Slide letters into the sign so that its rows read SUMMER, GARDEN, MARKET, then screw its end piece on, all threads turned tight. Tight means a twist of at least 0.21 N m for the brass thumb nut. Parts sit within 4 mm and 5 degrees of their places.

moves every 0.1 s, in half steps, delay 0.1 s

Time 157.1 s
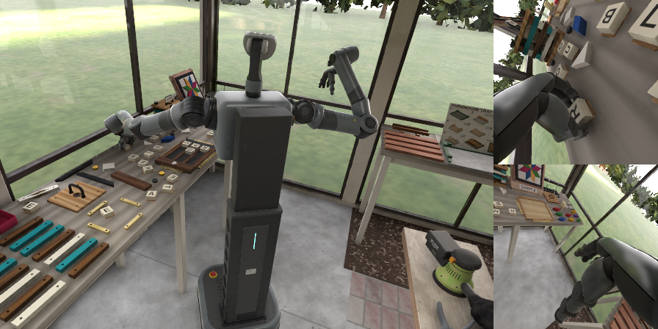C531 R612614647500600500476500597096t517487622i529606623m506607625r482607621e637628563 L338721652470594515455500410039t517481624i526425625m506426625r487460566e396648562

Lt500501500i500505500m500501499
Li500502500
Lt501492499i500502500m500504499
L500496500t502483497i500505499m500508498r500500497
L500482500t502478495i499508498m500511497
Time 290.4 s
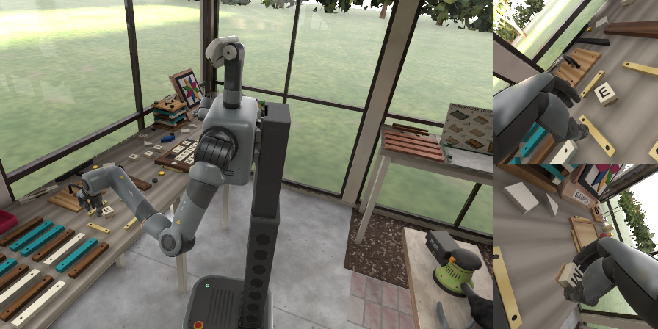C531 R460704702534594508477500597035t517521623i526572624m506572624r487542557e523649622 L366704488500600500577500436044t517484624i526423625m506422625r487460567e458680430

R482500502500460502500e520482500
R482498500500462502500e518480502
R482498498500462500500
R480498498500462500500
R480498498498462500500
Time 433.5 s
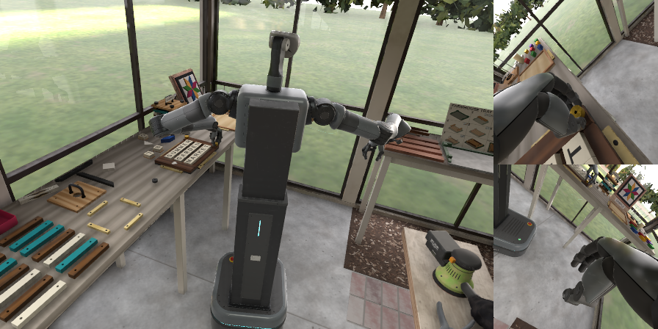C531 R691704637500600500405500532044t517517624i526577625m506577624r487540567e659637568 L467715669499600500436500423019t517470623i525434624m506435624r487460560e410640577

L496500500498588500500t500487496r500499497
L498500500498592498500
L500500500498598498500
L500500502498602498500
L500500502498604500500r500498499
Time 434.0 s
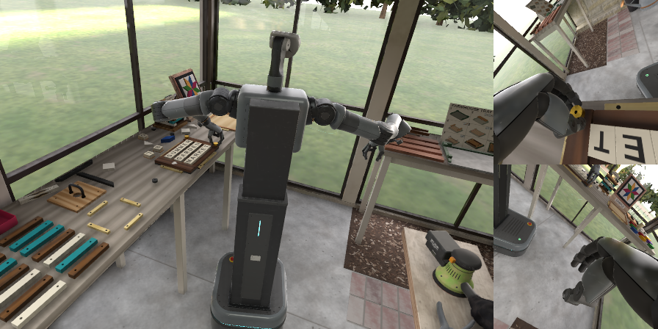C531 R691704636500600500405500532044t517517624i526577625m506577624r487540567e659637568 L467715669499600500401500487019t517471623i525434624m506435624r487459557e412640591

L500500502498604500500
L502500502500602500500
L502500502500592500500
L500500500500578502500m500507498
L500500500500552502500t500494499i500503499m500503499
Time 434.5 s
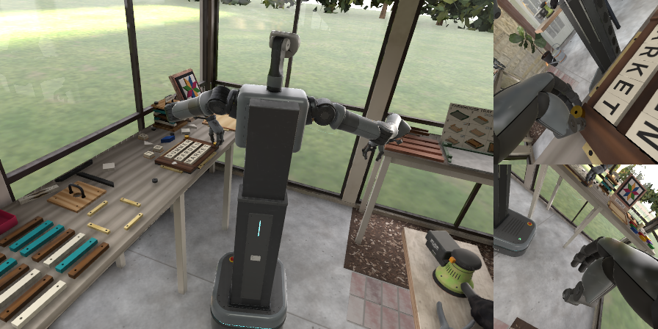C531 R691704637500600500405500532044t517517624i526577625m506577624r487540567e659637568 L467715670501600500435501576019t517471623i525434624m506435624r486457556e424646613

L500500500500524502500t500501500i500499500m500499500
hold
L500500500t500501500i500498500m500498500
Lt500502500i500498500m500498500
Lt500503500i500497500m500497500
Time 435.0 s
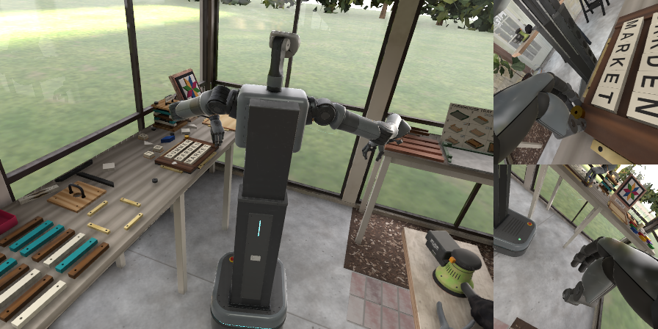C531 R691704636500600500405500532044t517517624i526577625m506577624r487540567e659637568 L468715670500600500449500586024t517473623i525432625m506433624r486457556e426647614

Lm500497500
Lt500502500m500497500r500501503
Lt500502500i500499500r500501505
Lr500501505
Lr500501505
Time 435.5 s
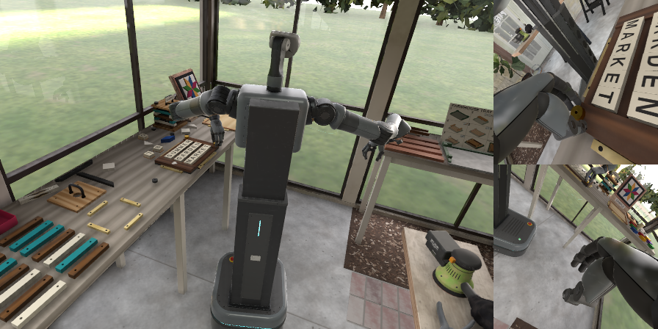C531 R691704636500600500405500532044t517517624i526577625m506577624r487540567e659637568 L468715670500600500449500586030t517476623i526430625m506429624r487458560e426647614

Lr500501505
Lr500501504
Lr500501503
hold
L498498500500482500500
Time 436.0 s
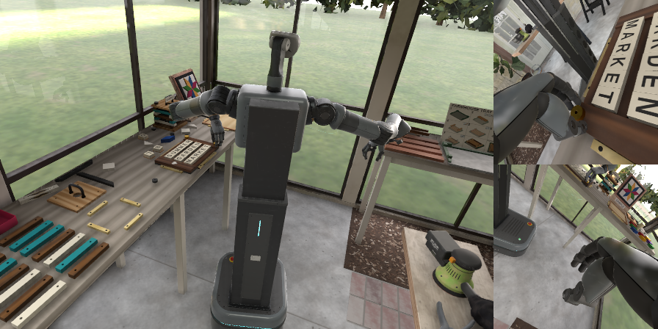C531 R691704636500600500405500532044t517517624i526577625m506577624r487540567e659637568 L468715670500600500449500586031t517477623i526429625m506429624r487459566e426647614

L498498500500456500500
L498498498500430500500
L498500496500412500500e459488439
L498500496502402500500
L498500498502398500500
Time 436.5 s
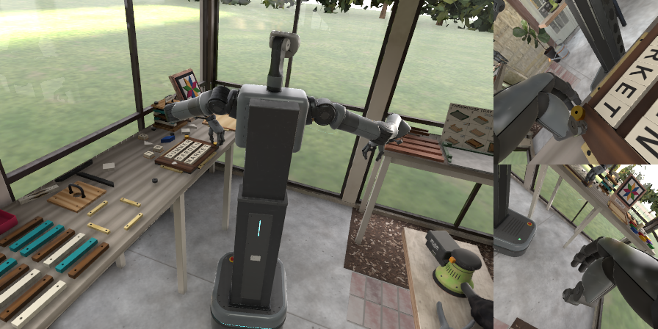C531 R691704637500600500405500532044t517517624i526577625m506577624r487540567e659637568 L467715669499600500411499546031t517477623i526429625m506429624r487460566e417644602

L500498498502396498500
L500498498502396498500
L500500498502402500500
L502502498502408500500e483480438
L502500498502410500500e498516432
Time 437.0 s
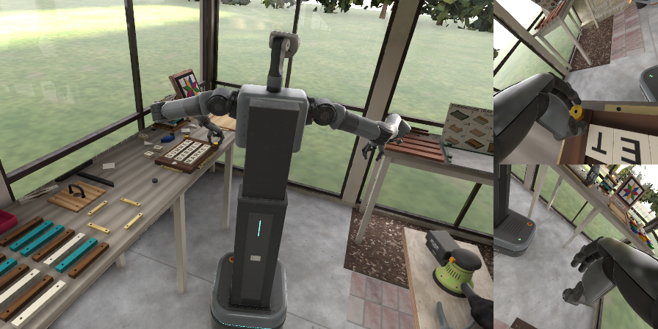C531 R691704636500600500405500532044t517517624i526577625m506577624r487540567e659637568 L467714669499600499410499456031t517477623i526429625m506429624r487460566e409637583

L504500496502412498500
L504500496502410500500e536588425
L504500500502406500500
L502500502504400502500
L502500502502396502500
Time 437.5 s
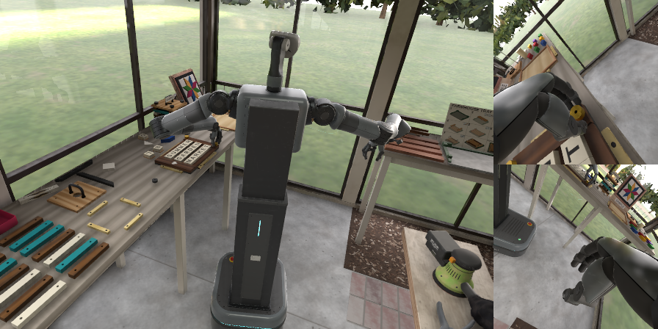C531 R691704636500600500405500532044t517517624i526577625m506577624r487540567e659637568 L467714669501600499472499404031t517477623i526429625m506429624r487460566e420660566

L502500502502398502500t500498500i500503500m500502500
L502500502502412502500t500493500i499508500m500508500
L502498502500430502500t500491500i500505500m500505500
L502500500500458502500t500496500i500505500m500505500
L500500500500488502500t500500499i500502500m500501500
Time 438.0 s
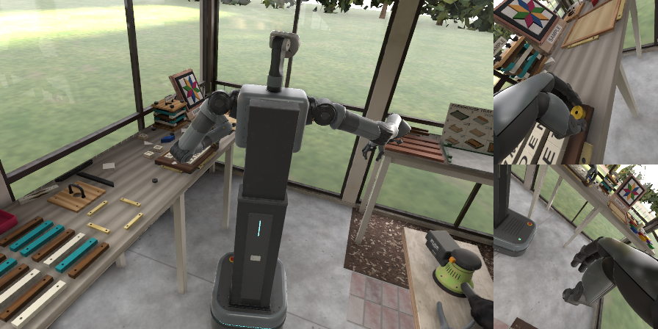C531 R691704636500600500405500532044t517517624i526577625m506577624r487540567e659637568 L468714669501600500548500412022t516472624i525434625m506434625r487460566e440678566

L498502498500526502500t501494498i500505498m500504498r500500499
L498502498498556500500t502488497i499507498m500506498r500500497e442458485
L498502498498578500500t502485496i499508497m500507497
L498500498500594500500r500500497
L498500498500602500500i499509498r500500497
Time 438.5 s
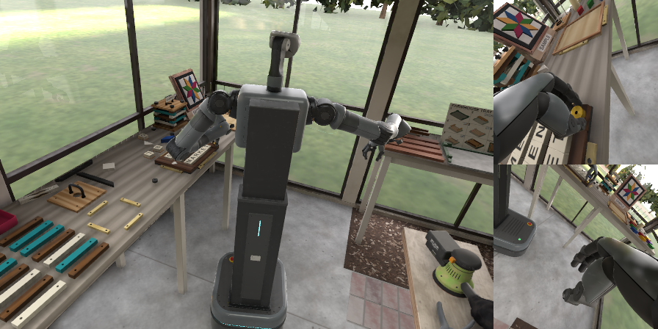C531 R691704636500600500405500532044t517517624i526577625m506577624r487540567e659637568 L467714669500600500509500400019t518471623i525435624m506436624r487460564e426666564

L498500498500604498500
L498500498498598498500t500487497m500507498r500500497
L498502498498592498500
L496502498498588500500r500500497
L494500500498588500500e494464568
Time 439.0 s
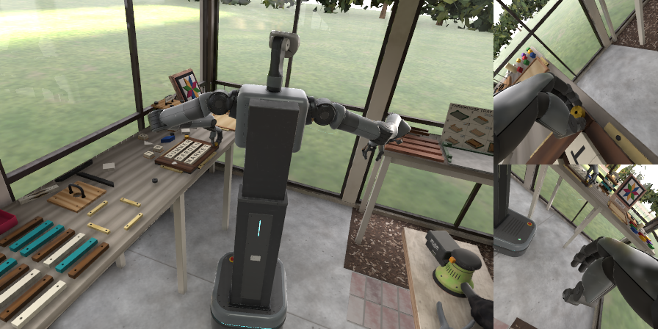C531 R691704637500600500405500532044t517517624i526577625m506577624r487540567e659637568 L467714669500600500428500431019t517471623i525435625m506435624r487460560e409637581

L496500500498592500500
L498500500500598498500r500499499
L498502502498604498500
L500502502498606498500
L500500502498604500500r500499499
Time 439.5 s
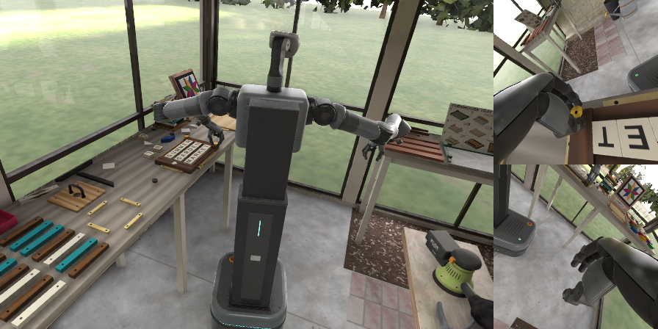C531 R691704636500600500405500532044t517517624i526577625m506577624r487540567e659637568 L467714669500600500401500512019t517471623i525435625m506435624r487459558e415643598

L500500502498604500500
L500500502498598500500
L500500502498584500500
L500500502500560502500t501493498i500505499m500504499
L500500500500530502500t500499500i500501500m500501500
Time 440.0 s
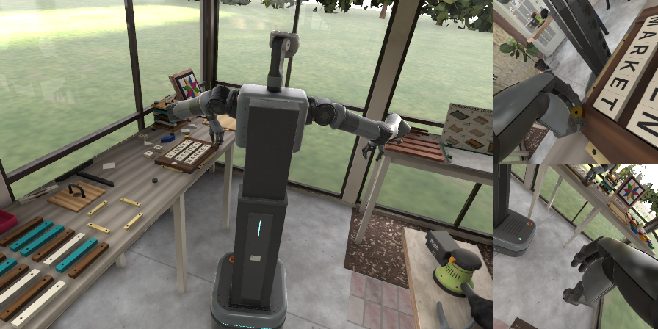C531 R691704637500600500405500532044t517517624i526577625m506577624r487540567e659637568 L467714670501600500438501579019t517471623i525435625m506435624r487458557e424646612

L500500500t500501500i500499500m500499500
Lt500501500i500498500m500498500
Lt500502500i500498500m500498500
Lt500503500i500498500m500497500
Lt500505500i500496500m500495500r500501503
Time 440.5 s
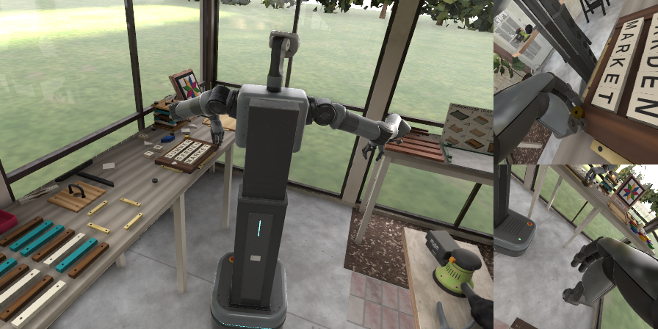C531 R691704637500600500405500532044t517517624i526577625m506577624r487540567e659637568 L467715670500600500449500586025t517474623i525432625m506432625r487458557e426647614

Lt500503500r500501505
Lt500502500m500498500r500500506
Lr500501506
Lr500501505
hold
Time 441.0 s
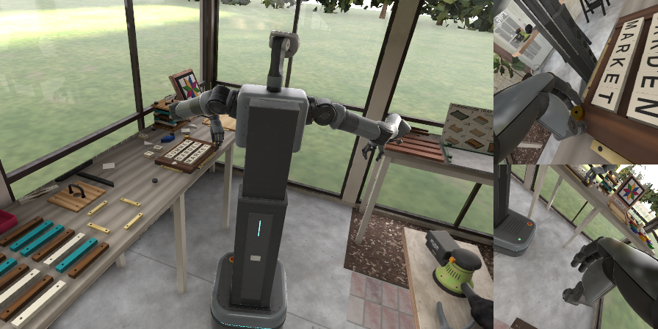C531 R691704637500600500405500532044t517517624i526577625m506577624r487540567e659637568 L467715670500600500449500586032t517477623i526428625m506429625r487460565e426647614

Lr500500502
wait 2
L500500500500472500500
L500502498500442500500e475492467
L498500498502420500500
L498500498502406500500
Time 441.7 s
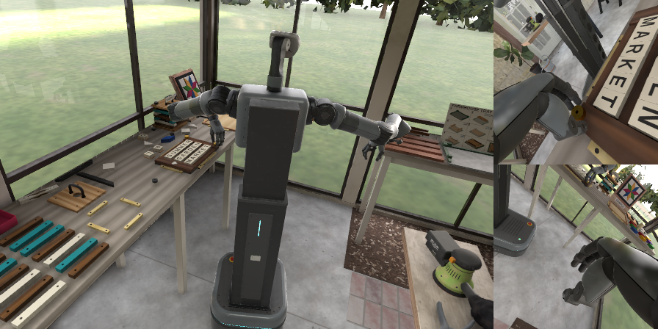C531 R691704637500600500405500532044t517517624i526577625m506577624r487540567e659637568 L468715670499600500428500569032t517477623i526428625m506429625r487460567e421645608

L498500496500400498500
L498500496500398498500
L498498498502396500500
L500498498502398500500
L500500498502404500500i500501499
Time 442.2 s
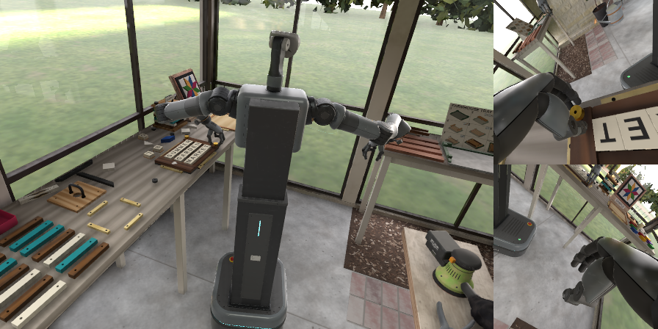C531 R691704637500600500405500532044t517517624i526577625m506577624r487540567e659637568 L467715669499600499401499483032t517477623i526428625m506429625r487460567e411639588

L502502498502408500500e487492436
L504500498502410500500e504532430
L506502496502412498500
L504500498502410500500t501502501e544598425
L502500498502402500500t500501500
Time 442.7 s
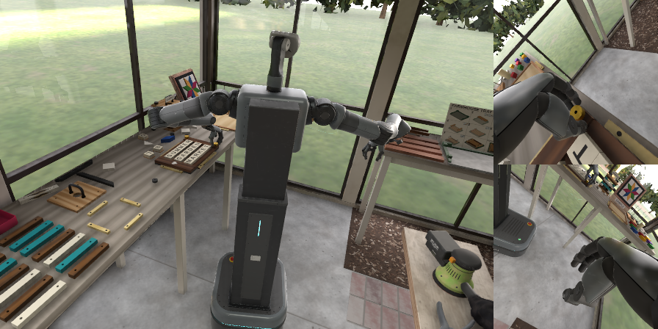C531 R691704636500600500405500532044t517517624i526577625m506577624r487540567e659637568 L467715669500600499446499416031t517477623i526429624m506429625r487460567e414649571

L500498502502396502500
L500498502502396502500
L502500502502404502500t500495500i500504501m500506500
L502500502502418502500t500491500i499509500
L502500502502440502500t500495500i500504500m500506500
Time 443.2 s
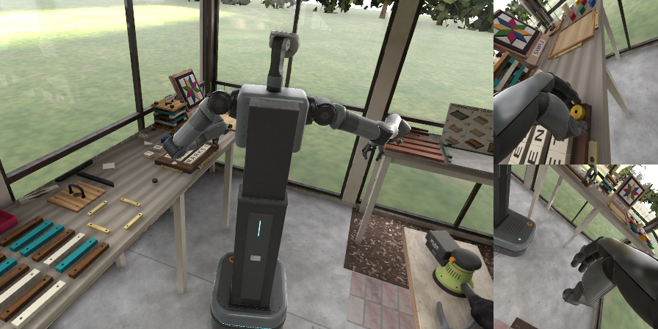C531 R691704636500600500405500532044t517517624i526577625m506577624r487540567e659637568 L467715669501600500532500405027t517475624i526431625m506432625r487460567e437675565

L502500500500470502500t500496500m500501500
L500500498498504502500t501497499i500503499m500503499
L498502498498536502500t501491497i499506498m500506497r500500497e460472491
L498502498500564500500t501490497i499507498m500507497
L498500498500586500500r500500497
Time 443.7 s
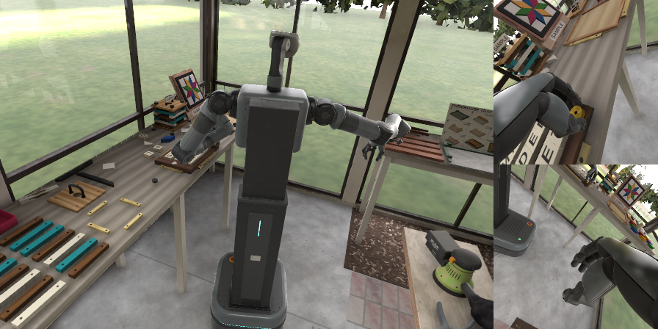C531 R691704637500600500405500532044t517517624i526577625m506577624r487540567e659637568 L468715669500600500533500406020t517471623i525434624m506434624r487460565e433672565

L498500498500598500500t500489497i499507499m500506498r500500497
L498500498498604498500t500487497i499508499m500507498r500500497
L498500498498602498500t501486496i499508498r500500497
L498500498500596498500r500500497
L496502498500590498500
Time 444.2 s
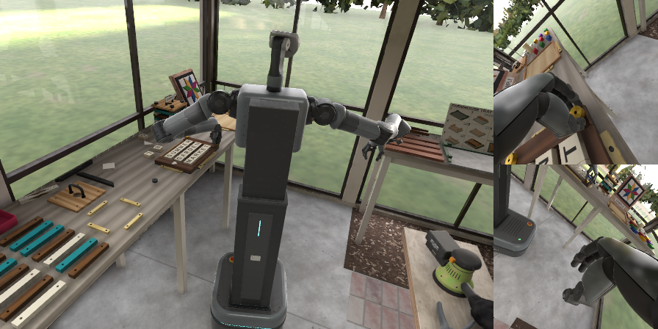C531 R691704636500600500405500532044t517517624i526577625m506577624r487540567e659637568 L468715669499600500447500415019t517471623i525435625m506435625r487460561e411644574

L494500500498586500500r500499497e480434572
L494500500498584500500
L498500500498590498500
L498500502498598498500t501487497i499509498m500508497r500499499
L500500502498604498500
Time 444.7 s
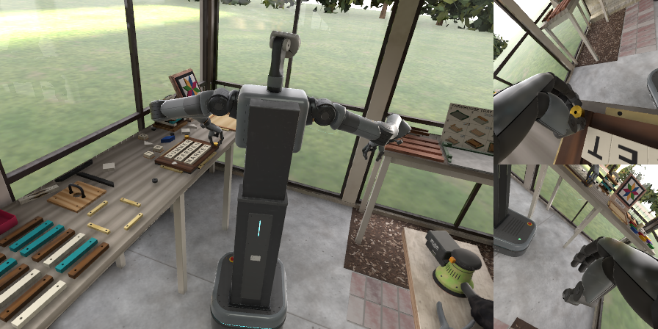C531 R691704636500600500405500532044t517517624i526577625m506577624r487540567e659637568 L467715669499600500404499471019t517471623i525434625m506435625r487459557e410638588

L500500502498604500500
L502500502498604500500
L502500502498604500500
L502500502500592500500
L502500502500578502500t500487496i500507498m500506498r500499500
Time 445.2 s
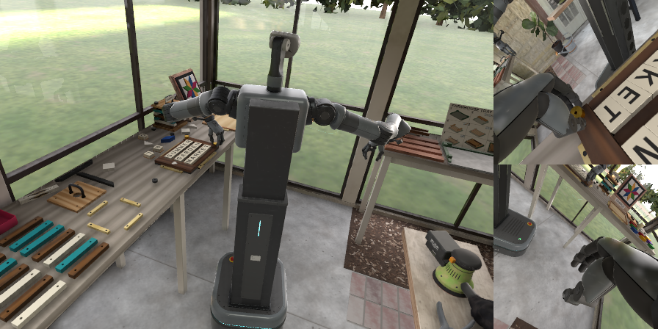C531 R691704637500600500405500532044t517517624i526577625m506577624r487540567e659637568 L467715669501600500426500567019t517471624i525435625m506435624r487458557e422646610

L502500502500550502500t500494498i500503499m500503499
L502500502498522500500t500501500i500499500m500499500r500501500
L500500502500506500500t500501500r500501500
Lt500502500i500499500m500498500
Lt500502500i500498500m500498500
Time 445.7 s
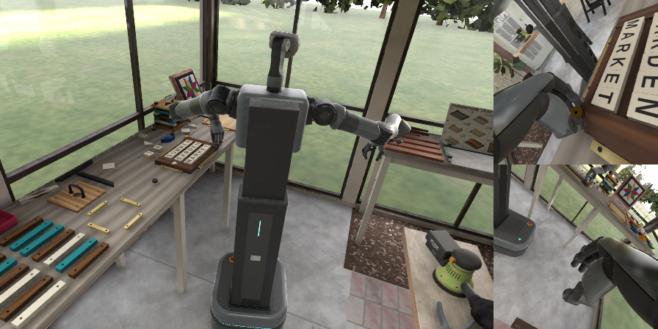C531 R691704636500600500405500532044t517517624i526577625m506577624r487540567e659637568 L467715670500600500449500586022t517473623i525433625m506434625r487458557e425647614

Lt500504500i500497500m500496500
Li500495500m500496500r500501504
Li500497500r500502506
Lr500502506
Lr500500506
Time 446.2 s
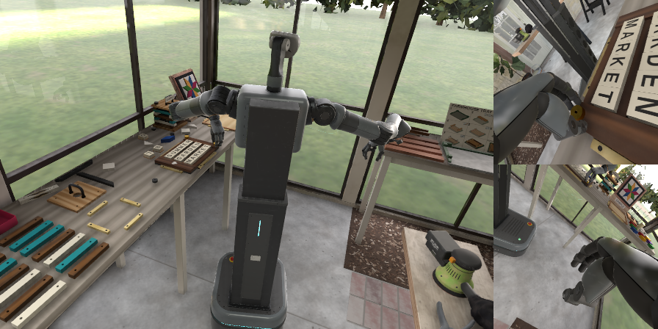C531 R691704636500600500405500532044t517517624i526577625m506577624r487540567e659637568 L468715670500600500449500586031t517477623i526429625m506429625r487460562e425647615

hold
hold
L500500498500474500500
L500498498500444500500r500500501
L498498498500422500500e465488451
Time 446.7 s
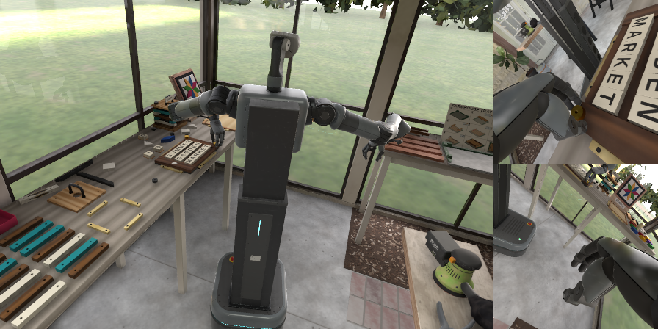C531 R691704637500600500405500532044t517517624i526577625m506577624r487540567e659637568 L468715670500600500433500574032t517477623i526429625m506429625r487459566e423646611

L498500498500410500500
L498500498500402500500
L498500496502400498500
L498498498502402500500
L500498498502402500500
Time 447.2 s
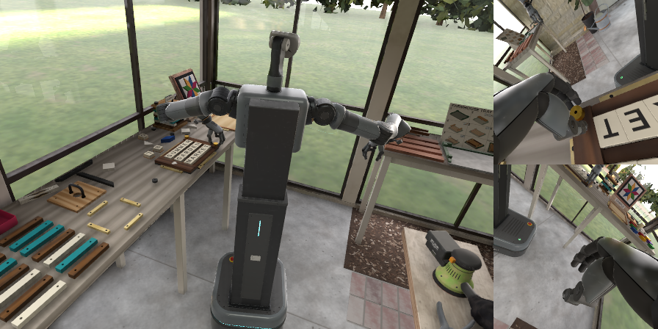C531 R691704637500600500405500532044t517517624i526577625m506577624r487540567e659637568 L467715669499600499400499496032t517477623i526429625m506429625r487459567e413641593

L500500498502404500500
L502502498502408500500e483480438
L502500498502412498500t500501500e499518434
L504502496502414498500
L504500496502412500500e536592425
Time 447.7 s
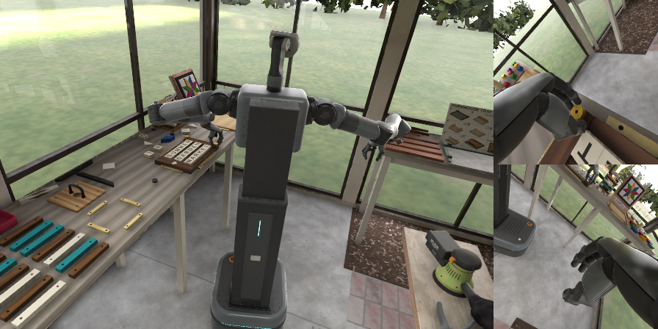C531 R691704637500600500405500532044t517517624i526577625m506577624r487540567e659637568 L467715669500600499436499423031t517476623i526429625m506429625r487459567e410641576

L504500498502406502500
L500500502502400502500
L500500502502400502500
L502500502502408502500t500495500i499506500m500505500
L504500502502420502500t500490500
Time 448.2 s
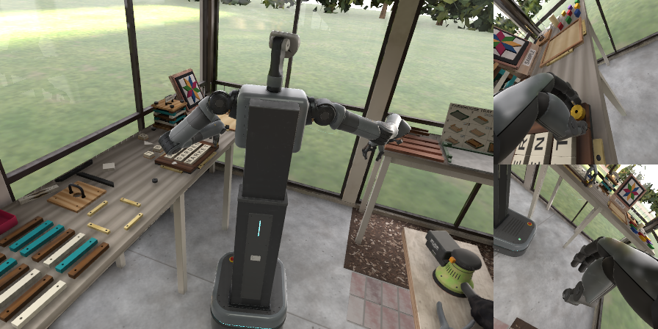C531 R691704636500600500405500532044t517517624i526577625m506577624r487540567e659637568 L467715669501600499517499401031t517477623i526430625m506430625r487459567e430670564

L502498502502444502500i499506500m500505500
L500500500500474502500t500497500i500502500m500506500
L500500500500508502500i500504499m500503499
L498502498500540502500t501492498i499507498m500505498r500500498
L498502498498566500500t502486496i499508498m500506497r500500497
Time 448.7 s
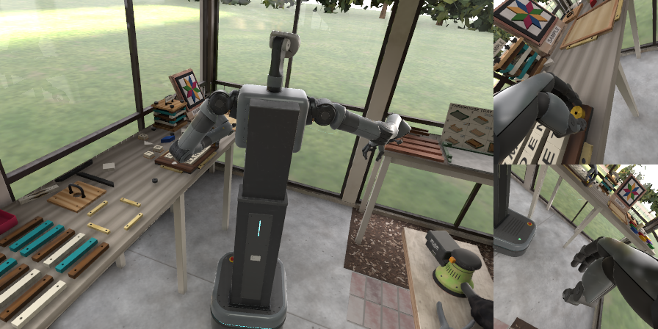C531 R691704637500600500405500532044t517517624i526577625m506577624r487540567e659637568 L468715669500600500529500404021t517472624i525434625m506434625r487459566e434673564

L498502498498584500500t501488497m500504498e416420500
L498500498500596500500t501488496m500505498r500500497
L498500498500600498500t501487496i499509498r500500497
L498502498498598498500t501487496i499509497m500506498
L498500500498590498500r500500497
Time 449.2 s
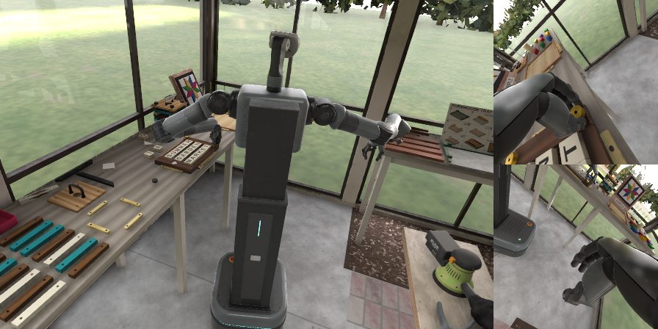C531 R691704637500600500405500532044t517517624i526577625m506577624r487540567e659637568 L467715669500600500447500415019t517470623i525434625m506435624r487459561e412646572

L496500500498586500500e472416573
L496500500498586500500
L498500500498586500500t500487496r500499497
L498500500498592498500
L500500500498598498500
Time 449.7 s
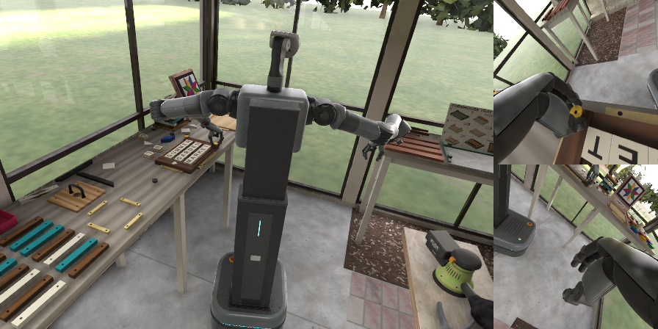C531 R691704636500600500405500532044t517517624i526577625m506577624r487540567e659637568 L467715669499600500402499478019t517470623i525434625m506435624r487459558e411638590

L500500502498600498500
L502500502498600500500r500499499
L502500502498600500500
L502500502498598500500
L502500502500586502500
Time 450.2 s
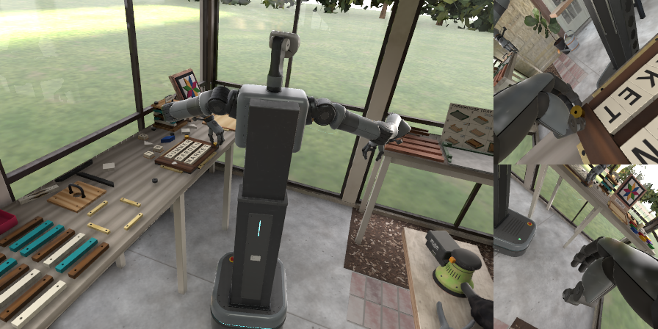C531 R691704637500600500405500532044t517517624i526577625m506577624r487540567e659637568 L467715670501600500423501564019t517471623i525434624m506435624r486457556e421645609

L502498500500570502500t501489497i499507498m500505498
L502498500500542502500t500496499i500503499m500502499
Lt500501500i500499500m500499500
L500500500500502500500i500499500m500498500
L500500500t499502500i500498500m500498500
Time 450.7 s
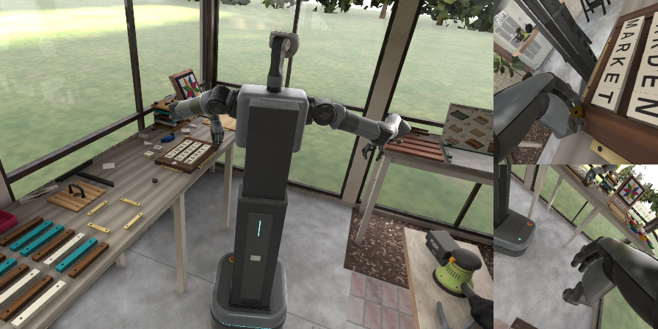C531 R691704637500600500405500532044t517517624i526577625m506577624r487540567e659637568 L468715670500600500449500586022t517472623i525433625m506434624r486457556e425646614

Lt500502500i500498500m500497500
Lt500503500i500497500m500497500
Lm500497500r500500501
Lt500503500i500498500r500501505
hold
Lm500499500r500501505
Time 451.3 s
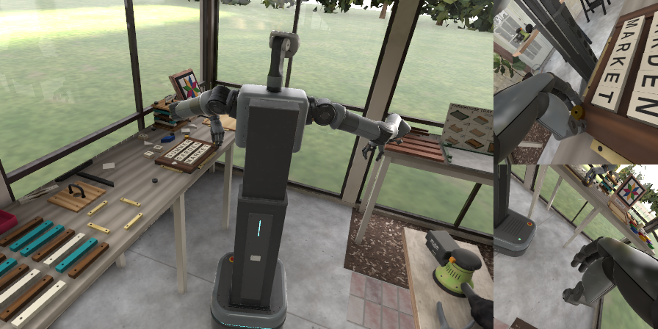C531 R691704636500600500405500532044t517517624i526577625m506577624r487540567e659637568 L468715670500600500449500586030t517476623i526429625m506430624r487458559e425646615

Lr500501505
Lr500501505
Lr500501504
hold
L500500500500498500500
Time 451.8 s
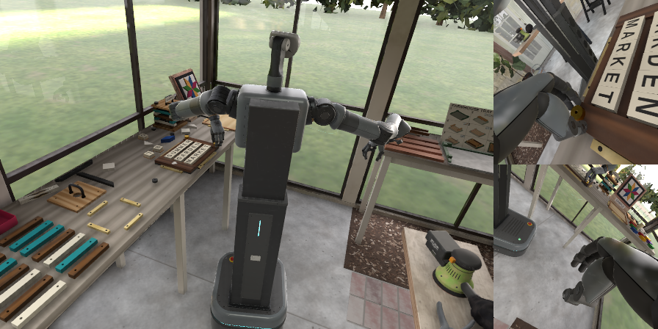C531 R691704636500600500405500532044t517517624i526577625m506577624r487540567e659637568 L468715670500600500449500586031t517477623i526429625m506429624r487460566e425646615

L500498498500478500500
L500498498500452500500
L500498498500430500500
L498498498500414500500e461486443
L498498498500406500500
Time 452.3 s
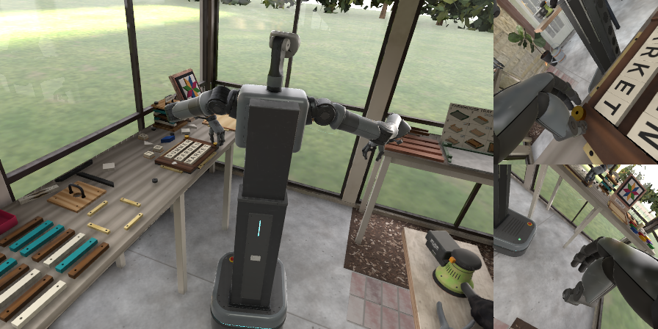C531 R691704637500600500405500532044t517517624i526577625m506577624r487540567e659637568 L468715670500600500420500560031t517477623i526429625m506429624r487460566e422646609

L498500498502404500500
L500500498502406500500
L500500498502406500500
L498500500502404500500
L500500498502406500500e479470438
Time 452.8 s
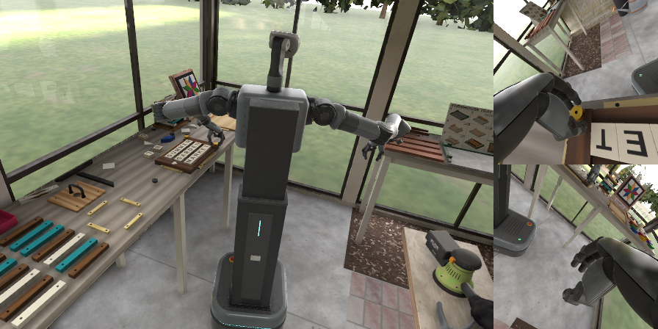C531 R691704636500600500405500532044t517517624i526577625m506577624r487540567e659637568 L467715669499600499405499468031t517477623i526429625m506429624r487460566e410638588

L502500498502410498500e493504436
L504500498502414498500
L504500498502420500500t500501501e522568432
L502500500504430500500
L498500500504452500500
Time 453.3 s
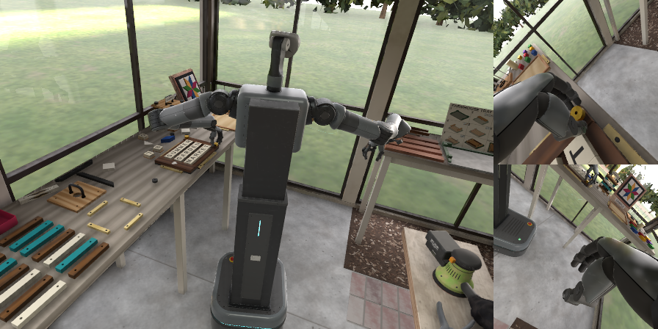C531 R691704636500600500405500532044t517517624i526577625m506577624r487540567e659637568 L468714669501600499453500412032t517477624i526429625m506429624r487460566e413648571

hold
L500500502500496502500
L500502502
hold
hold
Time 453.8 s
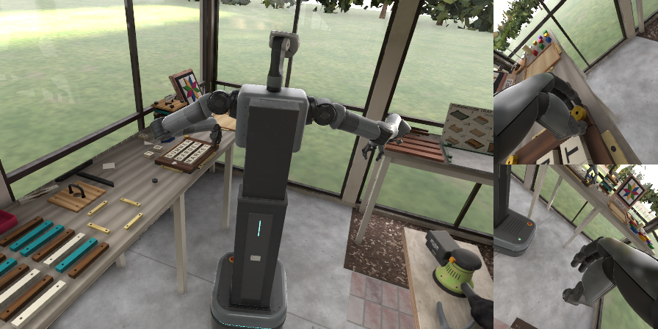C531 R691704637500600500405500532044t517517624i526577625m506577624r487540567e659637568 L467714669500600500461500408032t517477624i526429625m506429624r487460566e415651569

L502500500t500498500i500501500
Lt500494500i500505500m500504500
hold
Lt500494500i500505500m500504500
Lt500500499i500505500m500504500
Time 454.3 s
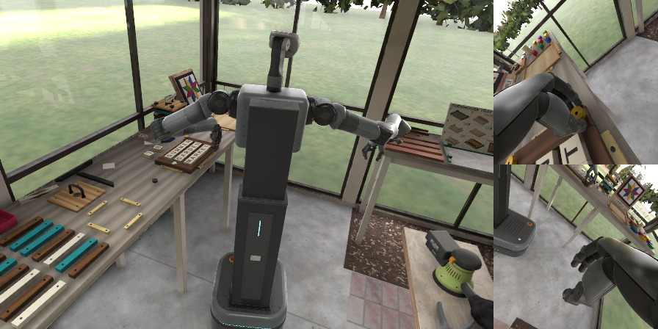C531 R691704636500600500405500532044t517517624i526577625m506577624r487540567e659637568 L468715669500600500461500408024t517474624i525433625m506432624r487460566e415652570

Li500501500m500504500
Lm500504500
Lt500497500i500503500m500500499
Lt502484496i499509498m500505498r500500498
Lt503475492i499513496m500509496r500500497
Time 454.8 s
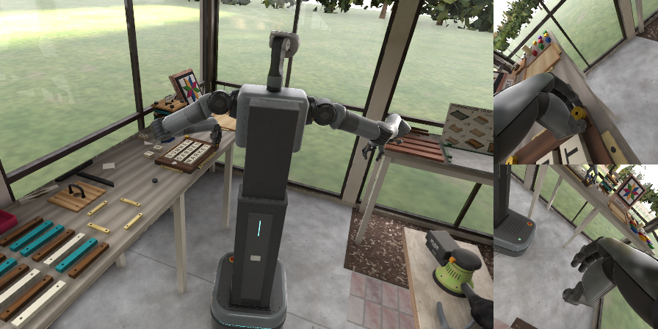C531 R691704636500600500405500532044t517517624i526577625m506577624r487540567e659637568 L468714669500600500461500408021t516473624i525435625m506435624r487460566e415652570

Lt503476492
L500500500500520500500t503477492i499513495m500510496r500500497
L500500500498548500500t503477493i499513496r500500497
L500500502498570500500
L498500502498578500500t503477492r500500497e476424567
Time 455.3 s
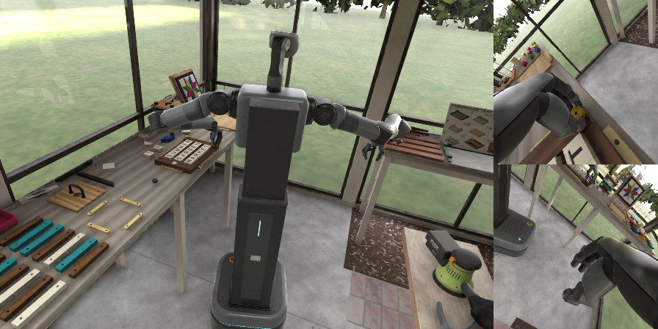C531 R691704636500600500405500532044t517517624i526577625m506577624r487540567e659637568 L468715669499600500435499424019t517472623i525436625m506437624r487460561e410640577

L496500500500582500500t503473490i499515495m500511496
L498500500500590498500t502470488i499518494m500512495r500499497
L500500500498596498500t501469487i498519493m500513494
L502500502498602498500r500499498
L502500500498604500500r500499499
